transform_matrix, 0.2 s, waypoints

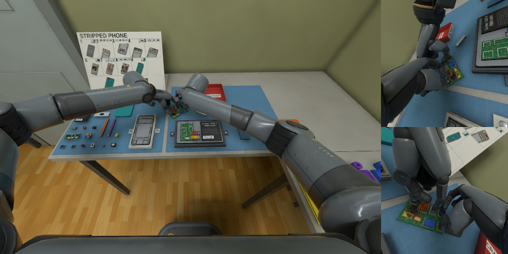R 690 38 809, 3 2 -100, 88 47 3, 2, tips 17 33 108, 25 58 109, 6 44 65, -13 42 57. L 638 116 821, -2 2 -100, -67 74 3, 0, tips 35 -77 95, 30 -110 121, 6 -40 65, -13 -38 59. Base. Head 0 52. Camera 124 0 1338, 62 0 -78, -1 -100 0
right matrix: -0.471 0.882 0.028 0.690 0.882 0.471 0.017 0.038 0.002 0.032 -0.999 0.809; gripper: 0.002; thumb: 0.017 0.033 0.108; index: 0.025 0.058 0.109; middle: 0.006 0.044 0.065; ring: -0.013 0.042 0.057
left matrix: -0.740 -0.672 -0.024 0.638 -0.673 0.740 0.022 0.116 0.003 0.032 -0.999 0.821; gripper: 0.000; thumb: 0.035 -0.077 0.095; index: 0.030 -0.110 0.121; middle: 0.006 -0.040 0.065; ring: -0.013 -0.038 0.059
base: 0.000 0.000 0.000
head: -0.005 0.900

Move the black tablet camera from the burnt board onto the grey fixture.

right matrix: -0.471 0.882 0.025 0.691 0.882 0.470 0.016 0.038 0.002 0.030 -1.000 0.811; gripper: 0.000; thumb: 0.021 0.052 0.098; index: 0.024 0.041 0.098; middle: 0.006 0.045 0.064; ring: -0.013 0.043 0.056
left matrix: -0.739 -0.672 -0.044 0.638 -0.673 0.738 0.045 0.118 0.003 0.063 -0.998 0.813; thumb: 0.036 -0.077 0.095; index: 0.029 -0.105 0.122; ring: -0.013 -0.038 0.060
head: -0.006 0.897
